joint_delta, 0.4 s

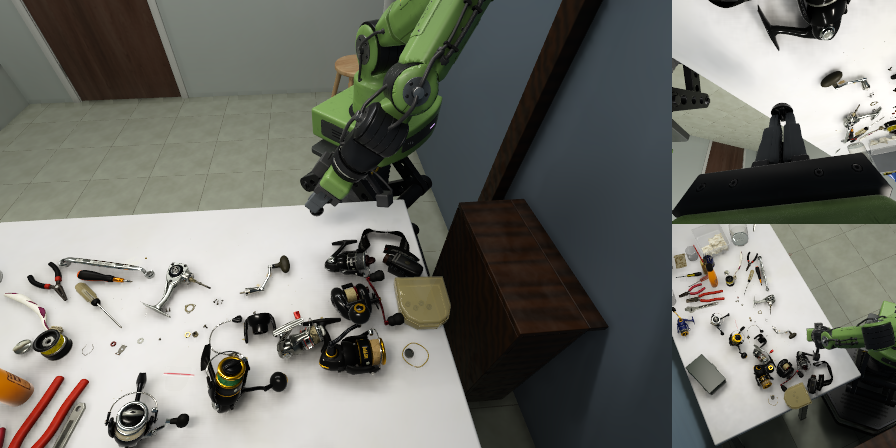R joints 23 48 -44 121 1 27 100, 107 -335 111, -49 -20 -85, 37 -93 1, 8. Torso joints 172. Camera 461 -681 587, -44 51 -74, 76 65 0

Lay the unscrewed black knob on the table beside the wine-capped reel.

R568588528531471387538492
